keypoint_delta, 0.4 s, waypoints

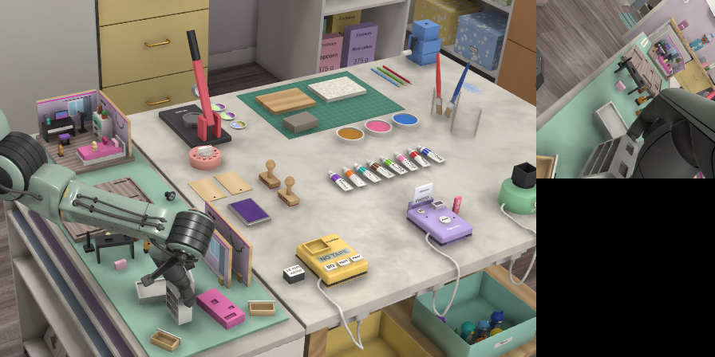R -118 1106 1350, 21 97 15, -53 -1 85, 34, tips 19 19 149, 20 92 150, 8 53 79, -13 49 71. Camera 1951, 3 53 85, 100 -5 0

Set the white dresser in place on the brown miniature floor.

R497490506492500512508501488t500509499i500492499m500501497r500501497
